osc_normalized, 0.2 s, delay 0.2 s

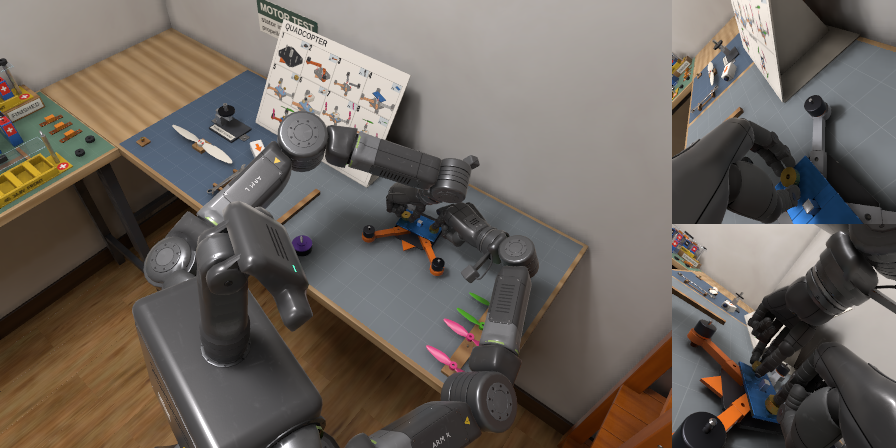R 608 127 46, 0 61 -79, -1 79 61, 0, tips 21 44 80, 17 51 125, 6 43 74, -10 40 66, -22 39 60. L 577 200 45, 1 0 -100, 15 -99 0, 17, tips 15 -32 124, 23 -65 125, 6 -63 125, -10 -40 66, -21 -39 60. Base. Camera -11 -362 935, 37 54 -76, 82 -57 0

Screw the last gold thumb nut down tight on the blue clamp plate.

[0.000, 0.000, 0.000, 0.000, 0.000, 0.000, 1.00, 0.000, 0.000, 0.000, 0.000, -0.004, -0.006, 0.000, 0.000, 0.000, 0.000, 0.000, 0.000, 0.000, 0.000, 0.000, 0.005, -0.001, -0.001, 0.001, -0.001, -0.442, 0.99, -0.005, -0.008, 0.000, 0.001, 0.008, 0.000, 0.000, 0.000, 0.000, 0.000, 0.000, -0.011, 0.005, -0.004, -0.011, 0.000, 0.000, 0.000]
